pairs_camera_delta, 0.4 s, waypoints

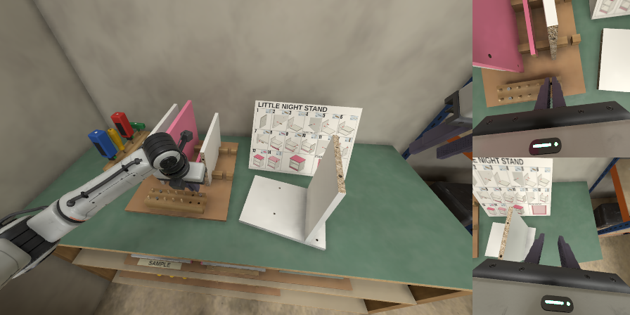R 400 -17 356, 18 33 93, 94 22 -26, 36. L -143 103 593, 5 45 89, 99 8 -9, 6. Base. Head 6 43. Camera 589, 0 -73 -69

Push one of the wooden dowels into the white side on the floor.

R: position x=+0 y=+0 z=+0 | L: position x=+147 y=+24 z=-11 rotation rx=+0.3 ry=+4.3 rz=+4.7 grip=-6 | base forward=+0 left=+0 turn_left=+0.0
